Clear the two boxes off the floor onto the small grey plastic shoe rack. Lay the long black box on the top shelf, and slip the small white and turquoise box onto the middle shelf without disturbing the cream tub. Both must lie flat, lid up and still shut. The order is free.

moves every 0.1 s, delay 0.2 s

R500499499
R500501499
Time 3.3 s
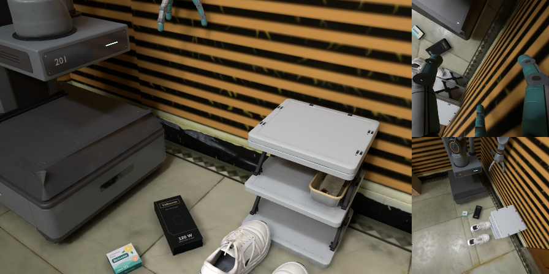C531 R471565537500600500556500583142t500418647i571541647m429541647e431436519

R500507499e500507500
R499514500e499515500
R499522500e500523500
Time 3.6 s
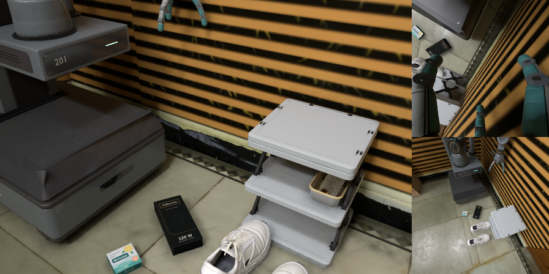C531 R471565537500600500556500583142t500418647i571541647m429541647e431436519

R500528500e503527501
R500530499e504528501
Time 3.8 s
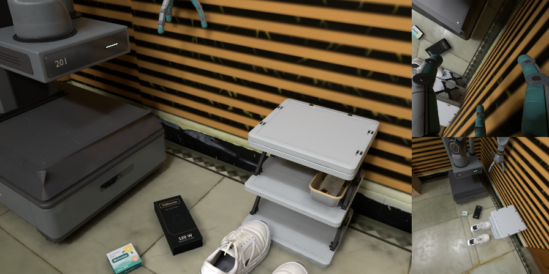C531 R471567537500600500556500583142t500418647i571541647m429541647e431439519

R500527499e502527501
R499525499e501526500
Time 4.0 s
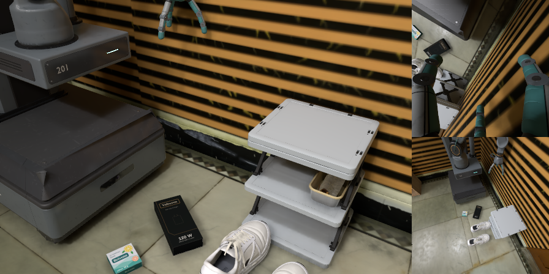C531 R471572537500600500556500583142t500418647i571541647m429541647e432443519

R500524500e500525500
R500524500e499525500
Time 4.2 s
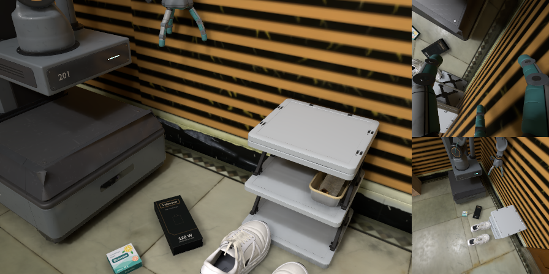C531 R471578537500600500556500583142t500418647i571541647m429541647e432448519

R500524500e499526500
R499525499e499526500
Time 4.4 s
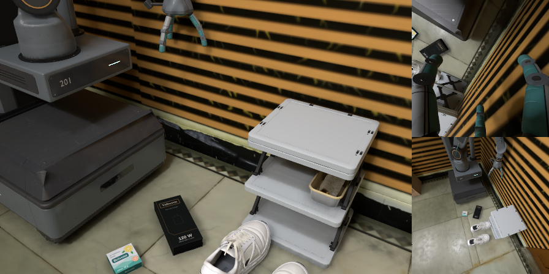C531 R471582537500600500556500583142t500418647i571541647m429541647e432453519

R499525499e499526500
R500522499e497524499
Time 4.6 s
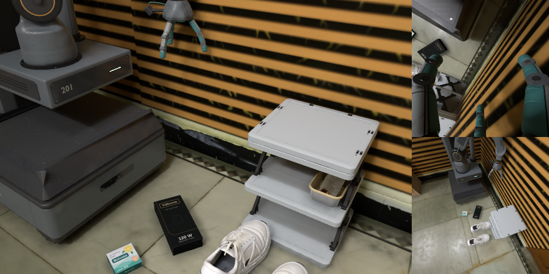C531 R471587537500600500556500583142t500418647i571541647m429541647e432458519

R500515500e495519498
hold
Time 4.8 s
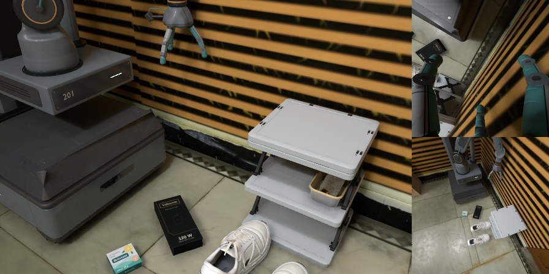C531 R471591537500600500556500583142t500418647i571541647m429541647e432462519

hold
hold
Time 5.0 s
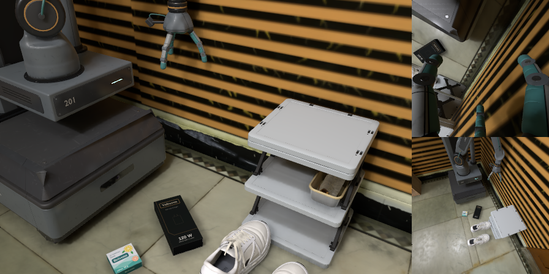C531 R471595537500600500556500583142t500418647i571541647m429541647e431466519

hold
hold
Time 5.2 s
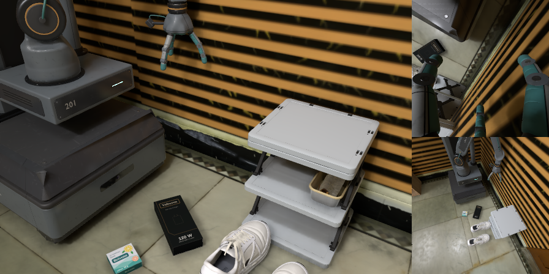C531 R471595537500600500556500583142t500418647i571541647m429541647e431467519

R500500499
R500502494
R499506488500499500500
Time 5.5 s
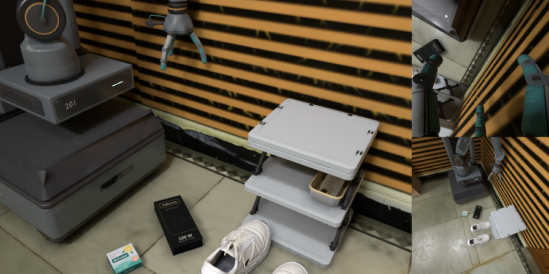C531 R471595537500600500556500583142t500418647i571541647m429541647e431467519

R498512476500497500500
R498518466500496500500
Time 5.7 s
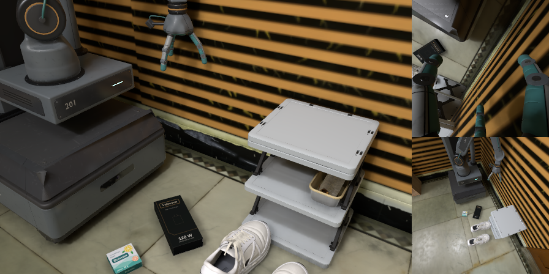C531 R471596536500600500555500583142t500418647i571541647m429541647e431467519

R498524454500495500500
R497528447500494500500
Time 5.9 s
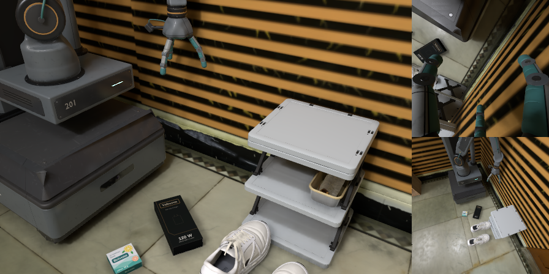C531 R471598532500600500554500584142t500418647i571541647m429541647e432468517

R496530443500493500500
R496530442500493500500
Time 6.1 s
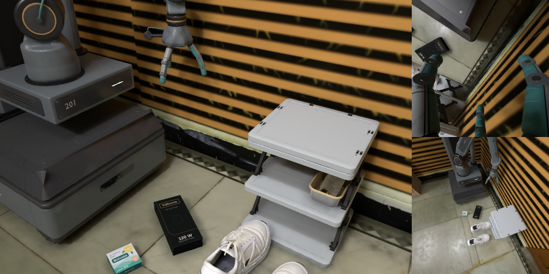C531 R470603523500600500551500586142t500418647i571541647m429541647e436469514

R497530441500494499500
R497530441499494499500
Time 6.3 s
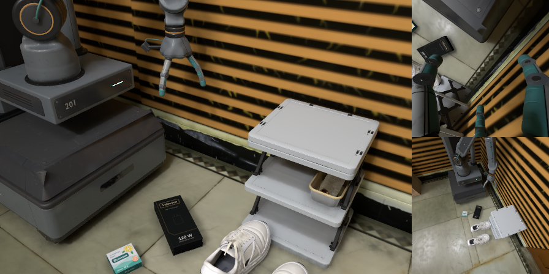C531 R470608513500600500547500588142t500418647i571541647m429541647e441471509

R497531441499494500500
R497531442499493500500
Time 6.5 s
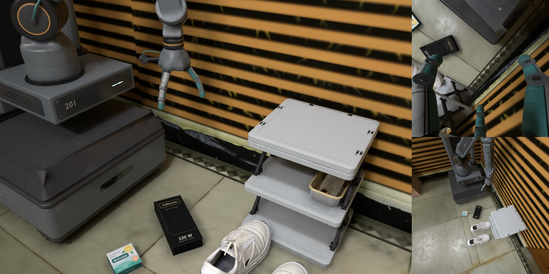C531 R470614503500600501544499590142t500418647i571541647m429541647e446475503

R497532443500493500500
R497533444500493500500
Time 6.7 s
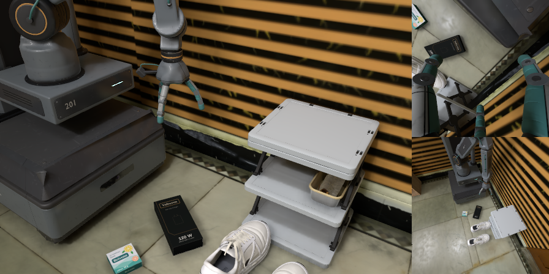C531 R469620492500600500540500592142t500418647i571541647m429541647e451479495

R497536445500493500500
R498538446500493499500
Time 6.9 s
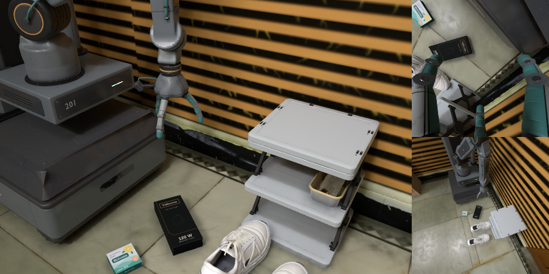C531 R468625482499600500536500593142t500418647i571541647m429541647e455484486

R498541449500494499500
R499543452500494499500
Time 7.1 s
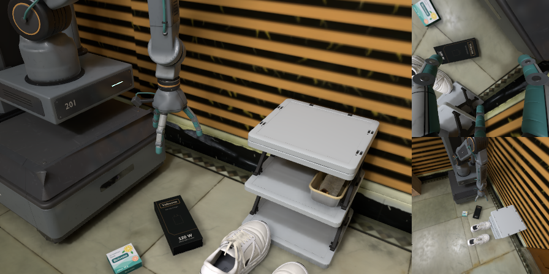C531 R468632472499600500532500595142t500418647i571541647m429541647e458490477

R500547456500493500500
R500550460499493500500
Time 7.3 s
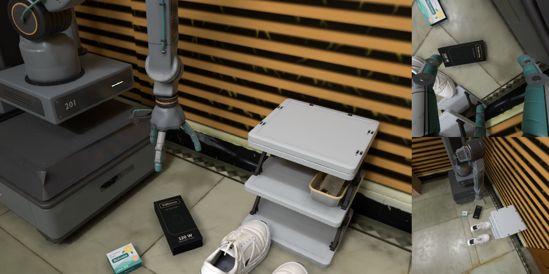C531 R467640463500600501528500596142t500418647i571541647m429541647e461497468

R500554466499493500500
R500557472499494499500
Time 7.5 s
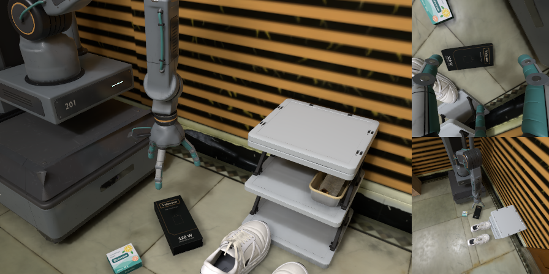C531 R467649456499600501524499597142t500418647i571541647m429541647e462505459

R499555481499494499500
R499550488499495499500
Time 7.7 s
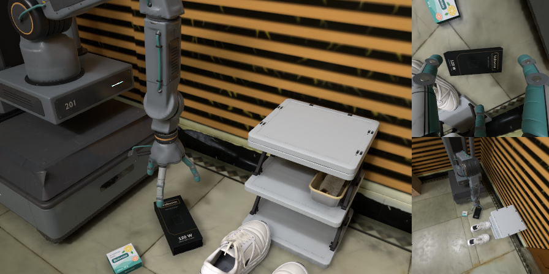C531 R467659449499600501520500598142t500418647i571541647m429541647e464515452

R499537494
R499525498500498500500
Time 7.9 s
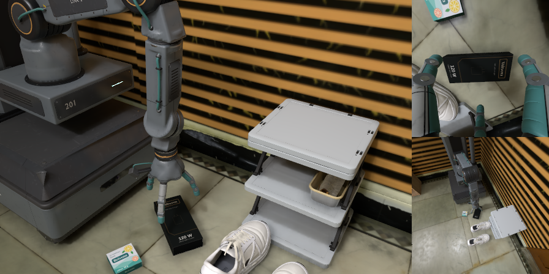C531 R467669446500600500516500599142t500418647i571541647m429541647e465525448

R500512499
hold
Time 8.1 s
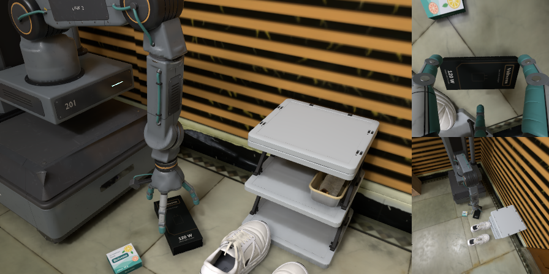C531 R467674445500600500515500599142t500418647i571541647m429541647e466533446

hold
hold
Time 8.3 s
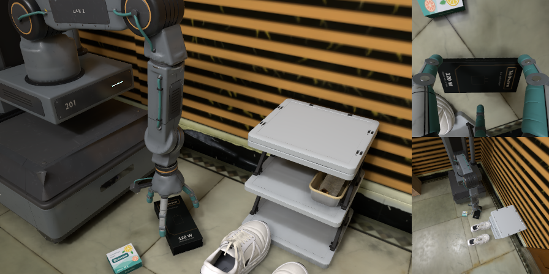C531 R467678445500600500514500599142t500418647i571541647m429541647e466536445

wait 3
R500498501
hold
hold
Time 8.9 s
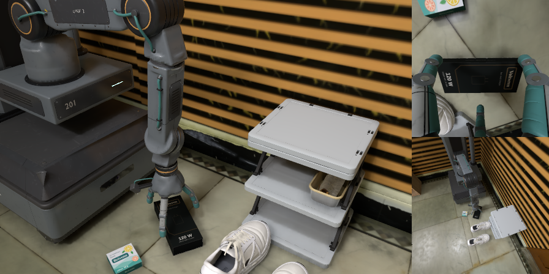C531 R467678445500600500514500599142t500418647i571541647m429541647e466536445

hold
R501503500
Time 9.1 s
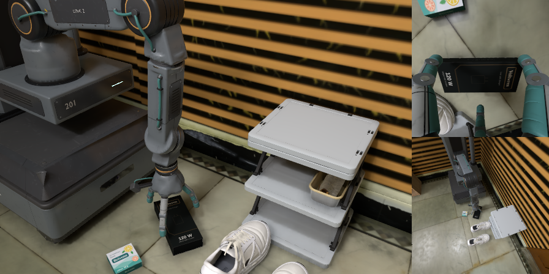C531 R467677445500600500514500599142t500418647i571541647m429541647e466536446

R501508500
R501516500
R501522500
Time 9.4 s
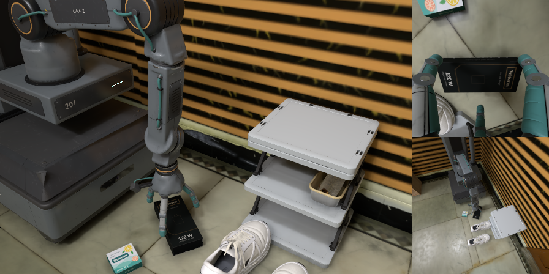C531 R467678445500600500514500599142t500418647i571541647m429541647e466536446

R501524500
R500523500t500505500i495497500m505497500
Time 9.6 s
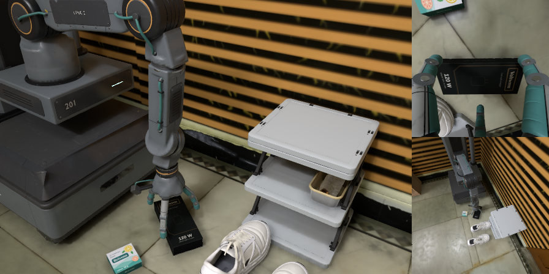C531 R467680445500600500514500599142t500418647i571541647m429541647e466539446

R500519500t500512500i490494500m510494500
R500513500t500511500i490494500m510494500
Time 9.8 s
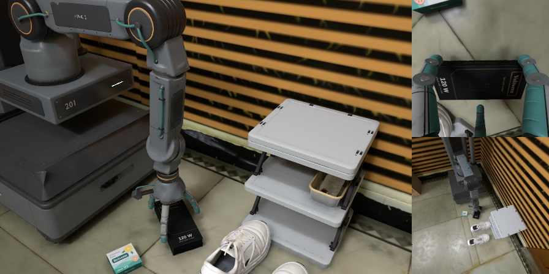C531 R468685445500600500514500599142t500418647i571541647m429541647e467543445

R500507500t500509499i491495499m509495499
Rt500506500i491495500m509495500
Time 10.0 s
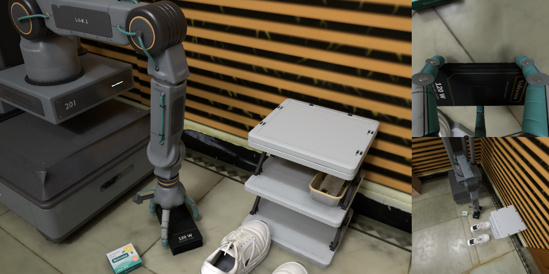C531 R468688445500600500513500599140t500421647i568539647m432539647e467547445

Rt500505500i491495500m499501500
Rt500499500i495498500
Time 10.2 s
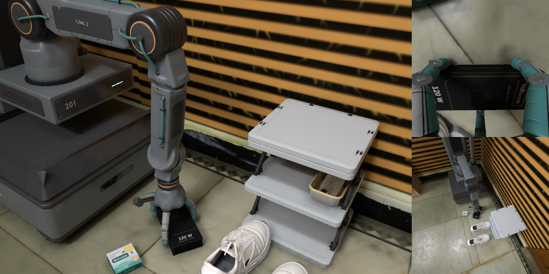C531 R468690445500600500513500599122t500431647i560534647m440534647e467549445

Rt500493500i495498500
Rt500499501m505497501
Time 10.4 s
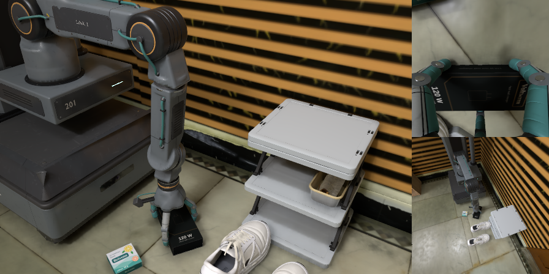C531 R468690445500600500513500599117t500433647i557531646m441534646e467549445

Rt500507501i491496501m511493501
Rt500513501i486493501m516490502
